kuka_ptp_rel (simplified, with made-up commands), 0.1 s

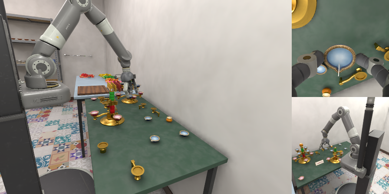R joints 6 26 5 114 -23 41 -39, 579 -35 164, 10 -8 -99, 80 60 3, 51, tips 0 -39 176, 30 96 176, 0 35 178, -30 96 176. Torso joints 734. Base. Camera -24 -896 455, 64 71 -28, 75 -66 5

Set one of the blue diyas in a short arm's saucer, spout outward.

PTP_REL {A1 -2.95, A2 -1.24, A3 -2.40, A4 0.23, A5 -0.08, A6 2.62, A7 8.87}
GRIP(36.7)
